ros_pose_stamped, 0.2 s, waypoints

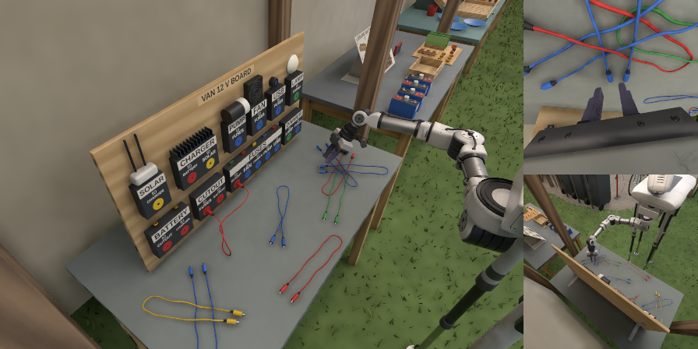R 801 -270 55, 36 34 -87, -68 73 0, 29. Base. Camera 383 732 946, 45 -58 -68, -80 -60 -1
pose: {position: {x: 0.8011, y: -0.2702, z: 0.0550}, orientation: {x: -0.353, y: 0.900, z: 0.094, w: 0.240}}
gripper: {position: 0.0286}
base: {forward: 0.0000, left: 0.0000, turn_left: 0.000}

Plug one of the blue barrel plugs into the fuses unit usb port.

pose: {position: {x: 0.8091, y: -0.2642, z: 0.0170}, orientation: {x: -0.337, y: 0.906, z: 0.092, w: 0.240}}
gripper: {position: 0.0000}
base: {forward: 0.0005, left: 0.0000, turn_left: 0.000}
